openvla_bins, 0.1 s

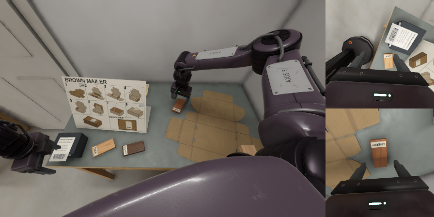R 108 -59 775, 6 47 88, -90 -36 25, 82. L -415 192 473, 0 58 81, -27 -79 56, 82. Base. Head -20 54. Camera 672, 0 -58 -81

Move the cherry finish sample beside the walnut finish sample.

128 137 142 128 128 128 190 128 128 128 128 128 128 190 128 128 128 128 128
